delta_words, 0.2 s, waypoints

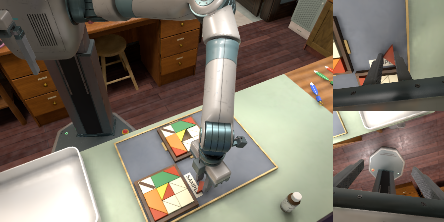R -443 457 546, 0 100 0, -100 0 -4, 128. L 117 740 334, -1 100 0, 46 0 -89, 29. Base. Camera 776, 0 76 65, 100 0 0

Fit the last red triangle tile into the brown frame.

L up 2 away 1 cw 1 close 5 B500500500
